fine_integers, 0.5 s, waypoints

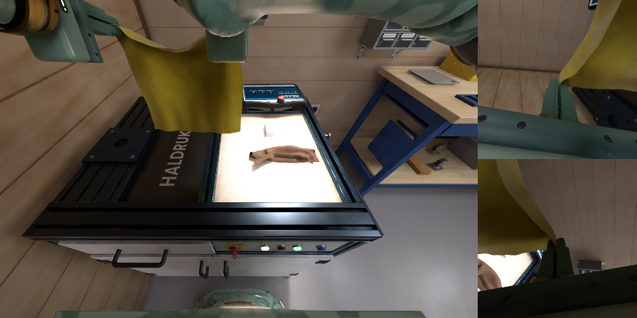R 502 13 1274, 94 0 -34, 34 0 94, 2. L 502 215 1274, 94 0 -34, -34 0 -94, 2. Base. Head 0 49. Camera 162 0 1327, 66 0 -75, 0 -100 0
50171,1347,127397,14625,14617,10218,182,50243,21518,127404,-14559,14622,-10244,180,0,0,0,3,8501

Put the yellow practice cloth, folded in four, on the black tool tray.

60127,2141,111131,17254,17321,7749,406,60246,22367,110972,-17257,17273,-7606,357,12,-6,-6,20,8507
